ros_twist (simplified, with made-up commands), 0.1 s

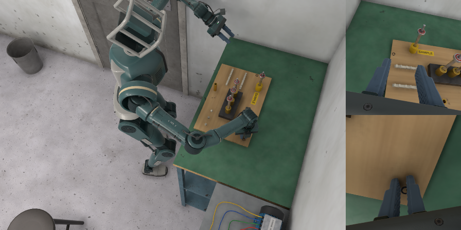R 551 -253 24, 0 1 -100, 99 10 0, 11. L 487 201 265, 72 -36 -59, -45 -89 -1, 39. Base. Camera 291 -1004 1601, -6 49 -87, 100 2 -6

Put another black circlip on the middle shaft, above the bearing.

right_twist: {linear: {x: 0.002, y: -0.013, z: 0.000}, angular: {x: -0.01, y: 0.00, z: 0.70}}
right_gripper: {position: 0.011}
left_twist: {linear: {x: 0.000, y: 0.000, z: 0.000}, angular: {x: 0.00, y: 0.00, z: 0.00}}
left_gripper: {position: 0.039}
cmd_vel: {linear: {x: 0.000, y: 0.000}, angular: {z: 0.00}}
